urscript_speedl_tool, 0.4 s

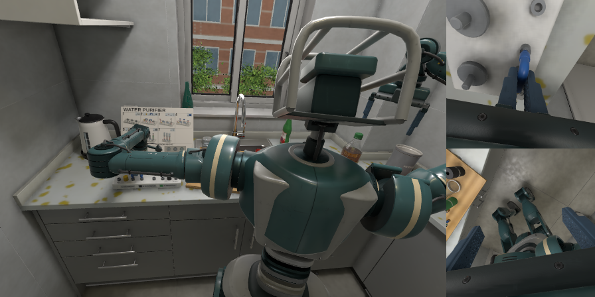R 522 227 602, 0 100 0, 75 1 -67, 110. L -362 606 788, -21 98 -3, 12 0 -99, 11. Base. Camera 686, 3 50 87, 100 -7 0

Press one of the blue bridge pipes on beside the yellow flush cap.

speedl(in_tool([0.000, 0.000, 0.000, 0.00, 0.00, 0.00]), a=5) # right
rq_move(0) # right
speedl(in_tool([0.000, 0.000, 0.000, 0.00, 0.00, 0.00]), a=5) # left
rq_move(254) # left
set_base([0.000, 0.000, 0.000])
